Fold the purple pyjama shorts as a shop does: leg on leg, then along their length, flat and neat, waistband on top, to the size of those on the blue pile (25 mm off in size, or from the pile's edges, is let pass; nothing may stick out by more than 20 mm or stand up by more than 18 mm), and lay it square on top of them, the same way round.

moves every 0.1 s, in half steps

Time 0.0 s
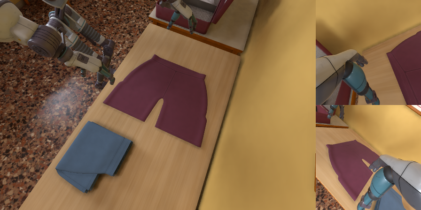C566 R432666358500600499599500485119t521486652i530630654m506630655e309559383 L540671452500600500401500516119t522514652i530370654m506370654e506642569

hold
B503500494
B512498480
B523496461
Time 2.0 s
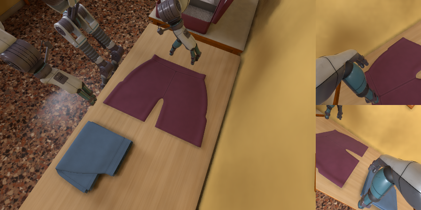C566 R419666333499600500592501460105t522495653i530620655m506621654e304557385 L541671399500600500409500541105t522505653i530380655m506379654e535642521

R593504474t500511500i500490500m500489500e584484436 L534510501t500489500i500510500m500511500
R600504473t500511500i500490500m500489500e589488433 L536510502t499489500i500510500m500511500
R600504473t500511500i500490500m500489500e586496436 L537510505t499489500i500510500m500511500
R596504473t500511500i500489500m500489500e581504441 L536510507t500489500i500511500m500511500
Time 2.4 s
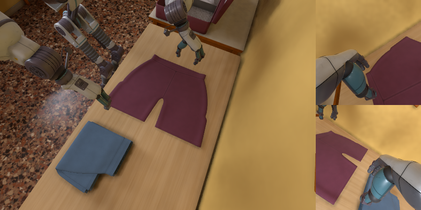C566 R439667328499600500592501460078t522508653i530607655m506608654e321555372 L548673400500600501409499541078t521492653i530393655m506393654e536642523

R596506473t500511500i500490500m500489500e578512444 L535512504t500489500i500511500m500511500
R596506473499502497500t500511500i500489500m500489500e575518445 L533514503t500489500i500511500m500511500
R594506473t500499500i500500499m500499500e574522449 L533514503t500490500i500505500m500505500
R594508473t500508499i500494499m500497499e572522452 L533514503t500498500i500505500m500505500
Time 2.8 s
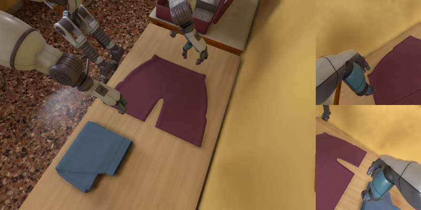C566 R458668322499600500591501459061t522517653i530598654m506598655e336559360 L555676400500600501409499541055t521479653i530404655m506404654e536643525

R593508474t500499500i500498500m500498500e575524456 L531516504t500498500i500503500m500503500
R592510474t500503500i500495500m500495500e576524458 L532516503m500501500
R592510474t500501500i500499500m500500501e580520465 L532516503t501487498i500509498m500504499
R590510473t501517498i500490499m500496499e584518471 L530518502t500499500i500501500m500501500
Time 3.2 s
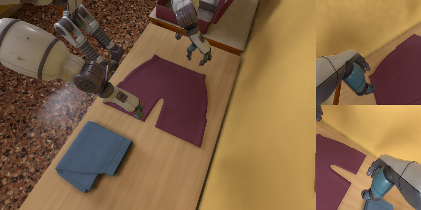C566 R477671317499600500591501459054t522520653i530594654m506595655e352564351 L561679401500600501409499541044t522473653i530410654m506407654e536644526

R590510473499500497500t500501500i500499500m500499500e586514476 L530518502t500494499i500504499m500503499
R590510473t500499500m500499500e588512481 L527518503t500505501i500496501m500499501
R590512473t499494501m500500501e589512484 L527516503
R587514474m500499500e590514488 L525520502
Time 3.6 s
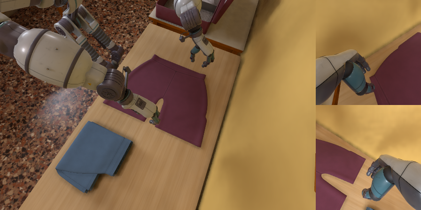C566 R495673312499600500591501459050t521523653i530593654m506594655e370567347 L567683401500600501409499541048t522476653i530408655m506407655e536646527

R587514474m500499500e591514491 L526518500
R587514474499500497500e586518493 L524520499
R587514474e587520495 L524520499
R585516473 L524522499
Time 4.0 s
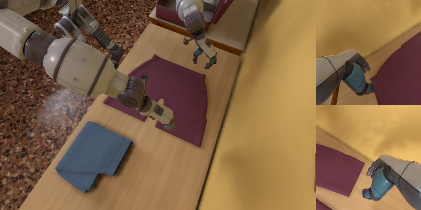C566 R513676307499600501591501459050t521522653i530593654m506593655e388572345 L572687401500600501409499541049t522477653i530407655m506407655e535647527

R585516473 L524522499
R585518473499502497500 L522524499
R584522475 L520526500
R583528474498500499500 L520528500
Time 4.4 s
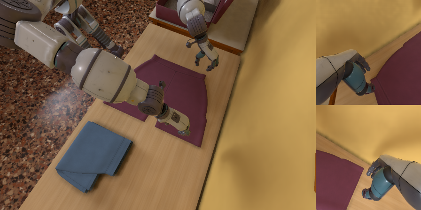C566 R530681303499600501591501459050t521522653i530593654m506593655e404579344 L576692401499600500409499541049t522477653i530407655m506407655e535649526

R583534474 L522528500
R582542476 L520530500e498506499
R581550478 L519530497
R579556477 L520532500
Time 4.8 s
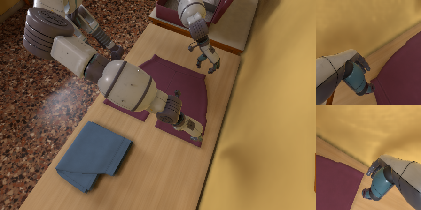C566 R546690298499600501591501459050t521522653i530593654m506593655e421592346 L581698401500600500409499541049t522477653i530407655m506407655e534651526

R578560474 L518534499
R573558477 L515532500
R568556479 L513528499
R559548484 L513524499
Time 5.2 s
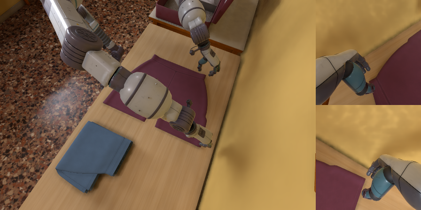C566 R560701294499600501591501459050t521522653i530593654m506593655e437609350 L584704400499600500409499541049t522477653i530407655m506407655e533654525

R549540486 L511520500
R539528490 L506516501
R525520493e527548518 L504512500
R512510497e510530507
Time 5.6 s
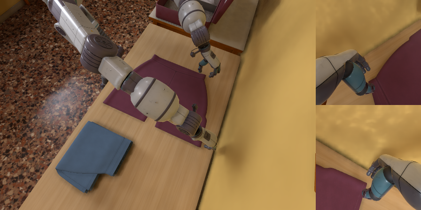C566 R567707292499600501591501459050t521522653i530593654m506593655e447622355 L585707400500600500409499541049t522477653i530407655m506407655e533655524

Re500512500
hold
R502498501
R502500501
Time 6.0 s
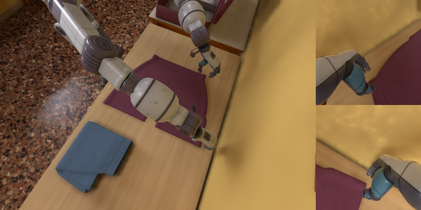C566 R567707292500600500591500459050t521522653i530593654m506593655e447624356 L585707400500600500409500541049t522477653i530407655m506407655e533656524

hold
L500502500
hold
L499502502
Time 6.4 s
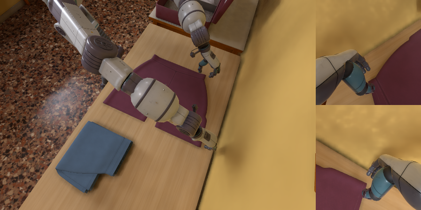C566 R567707292500600500591500459050t521522653i530593654m506593655e448624356 L585708400500600500409500541049t522477653i530407655m506407655e533656524

hold
hold
hold
R500504500 L500504500
R502508501 L500508500
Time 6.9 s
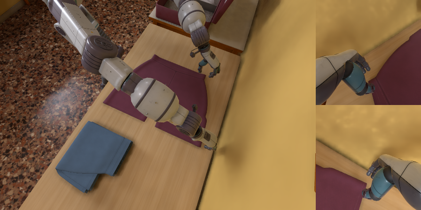C566 R567708292500600500591500459050t521522653i530593654m506593655e448624356 L585708400500600500409500541049t522477653i530407655m506407655e533656524

R502514501e499516502 L499512502
R504516502e500524500 L499516502
R504522500e501532503 L499522502
R504526502e501538503 L499526502e499506502
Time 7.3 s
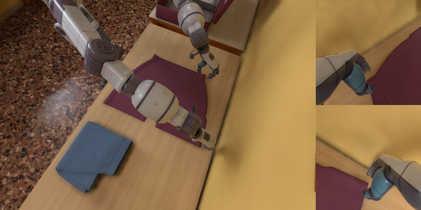C566 R568711292500600500591500459050t521522653i530593654m506593655e448629356 L585712401500600500409500541049t522477653i530407655m506407655e532658525

R506528502e499544506 L499526502
R502526501e497544503 L501526503
R499526502 L498528504
R499522502498502499500 L499526502
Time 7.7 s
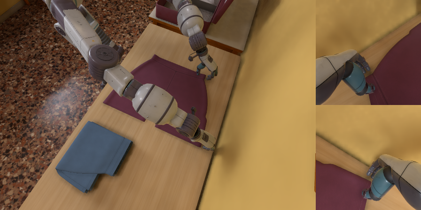C566 R568717292500600500591500459050t521522653i530593654m506593655e448637357 L585717401500600500409499541049t522477653i530407655m506407655e532659525

R501512503 L499518502
L499516502
hold
L500504500
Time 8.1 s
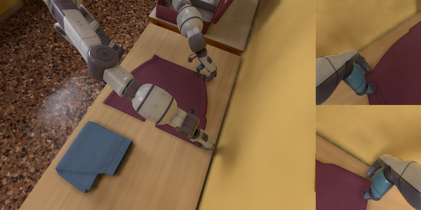C566 R568718293500600500591500458050t521522653i530593654m506593655e447637356 L585719401500600500409500541049t522477653i530407655m506407655e531661525

hold
Lt499501500
hold
R500502500
R501506503500504500500 L502506501
R500510504500508500500 L502508501
R502510505500510500500 L499510502
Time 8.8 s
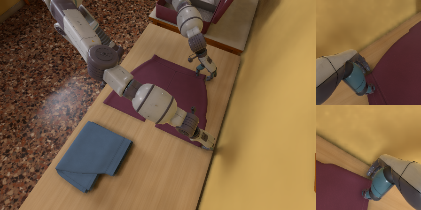C566 R568719293500600500590500456050t521522653i530593654m506593655e447637356 L585719401499600500409499541050t522477653i530407655m506407655e531661525

R502510505500510500500
R501512507500510500500 L501512503
R502512505502508501500 L502514501
Rt503500500
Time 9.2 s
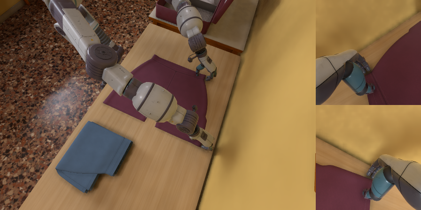C566 R568719294500600500587500450049t519524653i530593654m506593655e447635356 L584720402499600500409499541049t522476653i530407655m506407655e531661525

R504512502
Rt504499501 Lt499503501
hold
Rt503500501i500499500m500498500 Lt500500501i500503500m500503500
R501510503t502504500i500496500m500495500 L501512503t500496500i500506500m500506500
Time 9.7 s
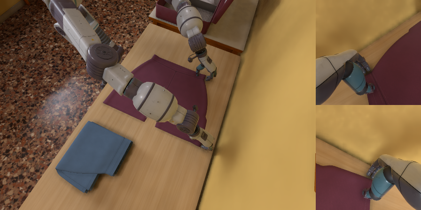C566 R568719294500600501587501450048t520524653i530593654m506592655e447635356 L584719401499600500409499541047t521476654i530409655m506408655e531661525

R498510504t502505500m500495500 L498512504t500495500
R498508504i500496500m500495500 L497510503t500495500i500506500m500506500
R499508502t502504500i500496500m500495500 L497508503t500495500i500506500m500506500
R499508502t501504500i500496500m500495500 L497510503t500496500i500506500m500506500
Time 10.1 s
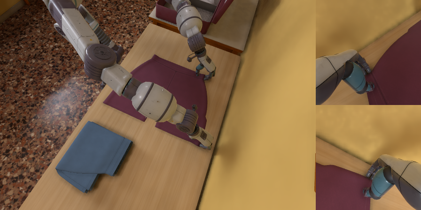C566 R567719295500600500587501450037t520528653i530587654m506585655e446634355 L583719402499600500409499541034t522471654i530416655m506416655e531661526

R497508503i500496500m500495500 L497510503t500495500i500506500m500506500
R497508503t501504500i500496500m500495500 L497510503t500495500i500506500m500506500
R497508503t501504500i500496500m500495500 L497510503t499495500i500506500m500506500
R497508503i500496500m500495500 L497510503t500495500i500507500m500506500
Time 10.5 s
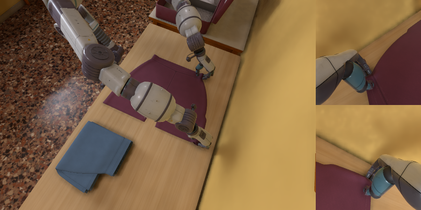C566 R566719296500600500587500450027t520533653i530582654m506580655e444633354 L582719403499600500409499541023t522466654i530423655m506423655e531662526

R497508503t502503500i500496500m500495500 L497510503t500494499i500507499m500506499
R497508503t501503501i500496501m500495500 L497510503t500494499i500507499m500507499
R497508503t501503501i500496501m500494500 L497510503t499494500i500506500m500506500
R497508503t501503501i500495500m500494500 L497510503i500505500m500505500
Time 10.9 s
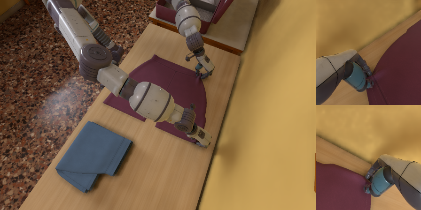C566 R565719296500600500586500450017t520538653i530578655m506573655e442632352 L581719403500600500409500541012t522462654i530430655m506429655e531662527

R497508503t501505500i500493499m500494499 L497510503t499495500i500505500m500506500
R496508505t501505500i500493500m500494500 L496510505t499493499i500507499m500507499
R496508505t501505500i500494500m500494500 L494510504t499493499m500507499
R497508503t501505500i500494500m500495500 L494512504t500498500i500507499m500507499
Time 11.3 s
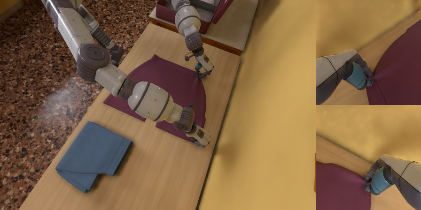C566 R564719297500600500587500450005t521543653i530570655m506567655e440631351 L580719404500600500409500541002t521458654i530435655m506436655e532662528

R497508503t501505500i500493499m500494499 L495510502t500491498i500506498m500503499
Rt501505500i500493500m500494500 Lt502477493i499516494m500508496
Rt501506500i500494500 Lt504464485i498524489m501512493
Rt501504500i500494499m500498499 Lt505461482i498526487m501513492
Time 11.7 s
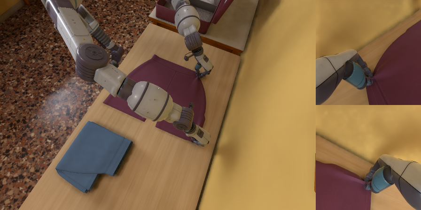C566 R564719297500600500587500450000t521545654i530566656m506563656e440630351 L580719404500600500409500541000t522456654i531437655m505437655e532663529

Rt502517494i499488495m500493496 Li498527487m502514493
Rt504531488i499478491m501489494
Rt505541481i498471486m502485492 Lt504462483m501512494
hold
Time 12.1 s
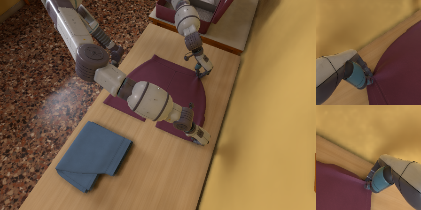C566 R564719297500600500587500450000t521546654i528565655m509563655e440630351 L580719404500600500409500541000t522456653i530437655m506439654e532663529

hold
Lt504461483i498528487m502511494
Rt504541481
hold
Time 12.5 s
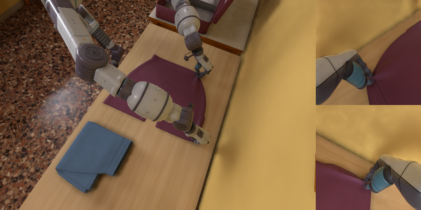C566 R563719297500600500586500450000t522545654i531564655m511563655e440630350 L580719404500600500409500541000t522456654i530438655m506441653e532663529

Lt505459482m502510494
hold
R502504501 L500506500m500511494
R502494501 L500500500
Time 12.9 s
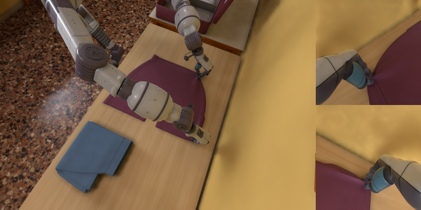C566 R563719297500600500587500450000t522545654i531564655m511563655e440630350 L580719404500600500409500541000t523457654i530438655m510440654e532663529

R499482502 L500492500e503488503
R499472502 L499486502
R497464503500498500500 L497480503
R492458503 L495478502
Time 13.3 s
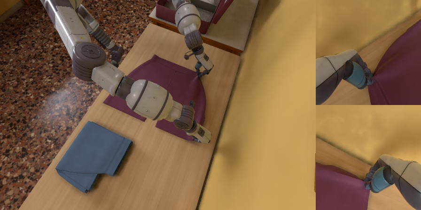C566 R563713298500600500587500451000t522545654i531564655m511563655e438627349 L579716404500600500409500541000t523457654i530438655m510440654e532661529

R490448504500498500500 L495472502
R487442505 L492468503
R483438510500498500500 L490464504
R476434510500496500500 L489462506
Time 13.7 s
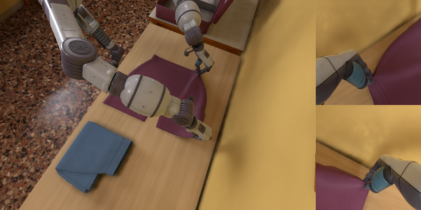C566 R560701299500600500587500451000t522545654i531564655m511563655e432619346 L578710405500600500409500541000t523457654i530438655m510440654e533659530

R473432512 L483462508
R468434515 L481464509e508482512
R464434517502498501500 L479464508e508480512
R460436518 L480466511e508482512
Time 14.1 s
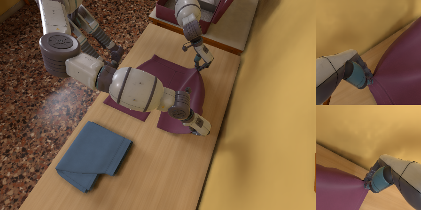C566 R554688302501600499588499453000t522546654i531564655m511563655e422610342 L574702406500600500409500541000t523457654i530438655m510440654e534655533

R457438519502496501500 L476466511
R454442522 L473468512
R449444522 L471468512
R446446525502498501500 L470472514
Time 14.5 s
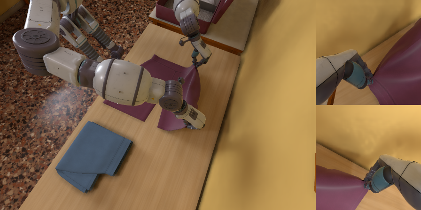C566 R544677306501600500589499454000t522546654i531564655m511563655e410603339 L568696409500600500409500541000t523457654i530438655m510440654e535653535

R446452525501496498500 L470474514499500497500
R446458525498496495500 L470476514498500495500
R447464523497498492500 L469480513497500492500
R451468523497498492500 L469484513497500492500e503494519
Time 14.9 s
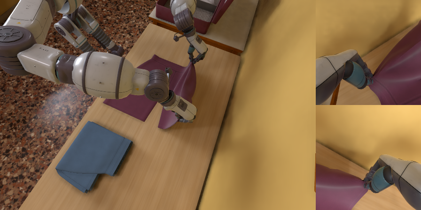C566 R533668311505600497590494456000t523546654i531564655m511563655e395600336 L562691412504600498409505541000t523457654i530438655m510440654e536653539

R456474521498498495500 L473488512499500493500
R464480517500498496500 L480488511498500495500
R476488511499500497500 L486494507
R487494505 L495498502501500498500
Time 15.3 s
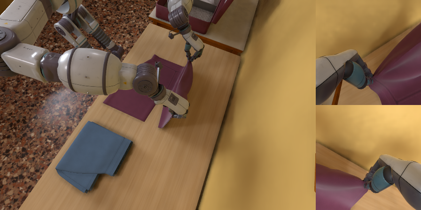C566 R527664314509600496590490457000t523546654i531564655m511563655e384600335 L559689413508600496409509541000t523457654i530438655m510440654e536652542

L498500499
L500500500500500500500
R501502498
hold
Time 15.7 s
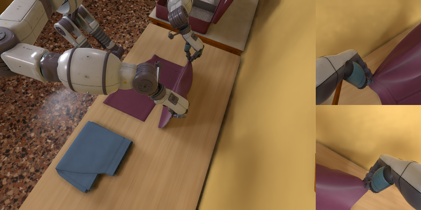C566 R527664314508600496590491457000t523546654i531564655m511563655e384600335 L559689413508600496409509541000t523457654i530438655m510440654e536652542

R490496504501498498500 L495498502499500497500
R478490510500498496500 L487494505
R463486515498500495500 L479492508498500495500
R454482522497498492500 L473488512497500492500
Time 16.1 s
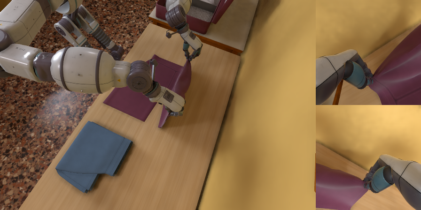C566 R522662316511599495590488457000t523546654i531564655m511563655e379601335 L556688414511599495409512541000t523457654i530438655m510440654e536652543

R443482528495498491500e423526498 L467492516496500490500
R433482530496498490500e413534500 L462492519496500490500
R428486532496498490500e410542503 L457494519496500490500
R426490532496498490500 L455494518496500490500
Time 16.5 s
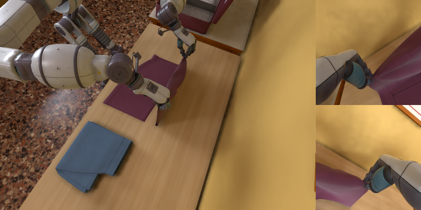C566 R509659322519598491589479459000t523546654i531564655m511562655e362607335 L548686418518598492411520540000t523457654i530438655m510440654e536654546

R427496534496498490500 L455498518496500490500e501502513
R427500534498498490500 L457500519498500490500
R427504534497498492500 L459502520498500490500
R428506532495498491500 L457504519496500490500
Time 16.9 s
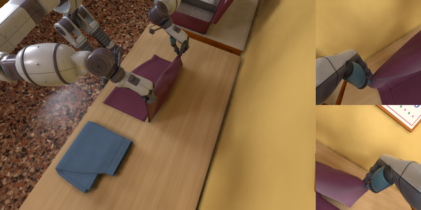C566 R494659328526596488588472461000t522546654i531564655m511562655e344618338 L540686422525596489412528539000t523457654i530438655m510440654e536655549

R428512532496500490500 L459508520496500490500
R429516533496500490500 L460508518496500490500e497510507
R430522531496500490500 L460512518496500490500e497510507
R430526531496500490500 L460516518496500490500e496512505
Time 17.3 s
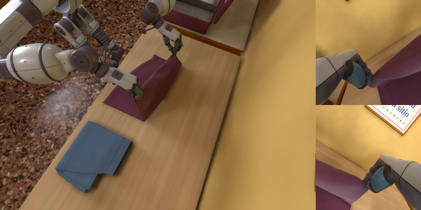C566 R480662335533593485585463462000t522546654i531564655m511562655e327631344 L532688425533593485415536538000t523457654i530438655m510440654e535657551

R433532530498500490500 L462518519496500490500
R435534531496500490500e421556553 L463518517497500488500
R437538530496500490500 L463522517497500488500
R438542528496500490500 L463524515496500490500
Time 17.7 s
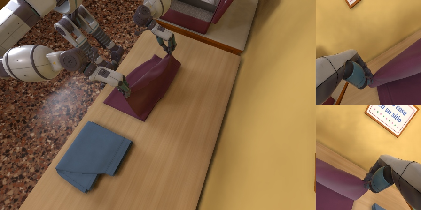C566 R468669341540590482582456463000t522546654i531564655m511562655e311643355 L525692429540590482418544537000t523457654i530438655m510440654e534661552

R441546527496498490500 L465526516496500490500
R443548526496498490500 L468526515496500490500e493520497
R447550523496500490500 L470530515496500490500e493518497
R449554522496500490500 L470532514496500490500e493520497
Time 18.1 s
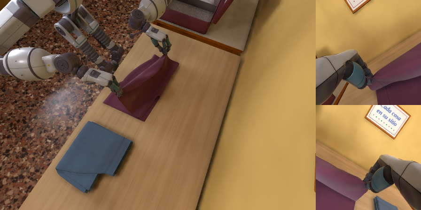C566 R457679345547586479578448465000t522546654i531564655m511562655e297655369 L519697431546586479422551536000t523457654i530438655m510440654e532666552

R452558521496500490500 L473532512496498490500e489524495
R454562522496500490500 L474534511496500490500e488526497
R460560518496500490500 L476534510496500490500e488524497
R465558516496500490500 L479536508496500490500e491524496
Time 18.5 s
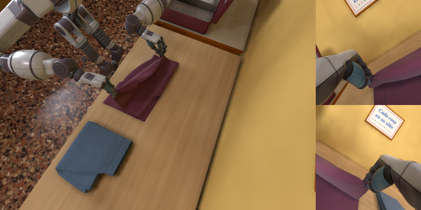C566 R448691349553581476574441467000t522546654i531564655m511562655e287666387 L514704434553582476426558534000t523457654i530438655m510440654e530671552

R471554512497500492500 L484530506496500490500e491520496
R476552511497500492500 L487530505497500492500e492520499
R482544507496498494500 L491524505497500492500e492514499
R486536507498498495500 L494520504e494512498
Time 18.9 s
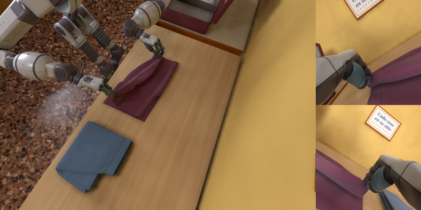C566 R444700351558578474571437469000t522546654i531564655m511562655e283675400 L511709435557578474429563532000t523457654i530438655m510440654e528675551

R492522503 L497512503499500497500e496506498
L497506501
hold
hold
